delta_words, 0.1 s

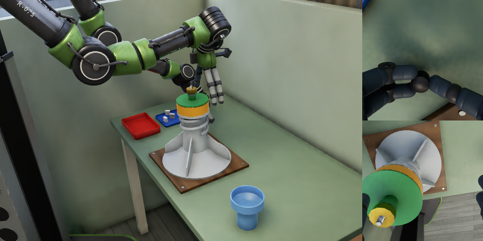R 43 464 1046, 0 100 0, 38 0 -93, 126, tips 0 -75 145, 12 74 147, -12 74 147. L 13 745 1316, -8 100 2, 92 8 -39, 11, tips 0 14 130, 12 -14 130, -12 -14 130. Base. Camera 759, -4 47 88, 100 8 0

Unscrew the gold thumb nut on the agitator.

R down 4 tipaway 0t500500500i500500500m500500500 L left 1 down 13 away 2 tipaway 0 close 11t500498499i500502500m500502499 B500500500
